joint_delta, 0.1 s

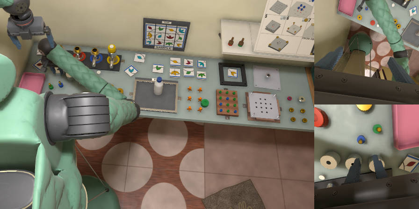R joints 26 16 -47 102 30 -107 61, 648 4 886, 1 0 -100, 17 98 1, 30. L joints 164 -2 -140 135 -17 33 -126, 443 -37 1347, 0 0 -100, 0 -100 0, 110. Torso joints 895. Camera -303 -366 2200, 47 -10 -88, -11 -99 6

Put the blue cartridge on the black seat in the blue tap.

R475508493526490500512500
